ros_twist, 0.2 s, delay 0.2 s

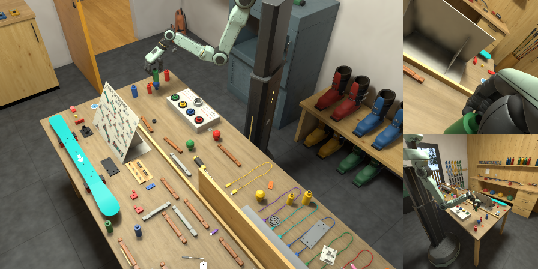R 513 322 1037, 1 0 -100, 49 87 1, 30, tips 19 30 148, 30 79 150, 8 79 150, -13 52 68. Base. Camera -771 1651 2298, 40 -58 -71, -82 -57 0

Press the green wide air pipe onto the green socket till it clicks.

twist: {linear: {x: -0.229, y: -0.018, z: -0.067}, angular: {x: 0.00, y: 0.00, z: 0.00}}
gripper: {position: 0.015}
thumb: {thumb_x: 0.000, thumb_y: 0.000, thumb_z: 0.000}
index: {index_x: 0.000, index_y: 0.000, index_z: 0.000}
middle: {middle_x: 0.000, middle_y: 0.000, middle_z: 0.000}
ring: {ring_x: 0.000, ring_y: 0.000, ring_z: 0.000}
cmd_vel: {linear: {x: 0.000, y: 0.000}, angular: {z: 0.00}}
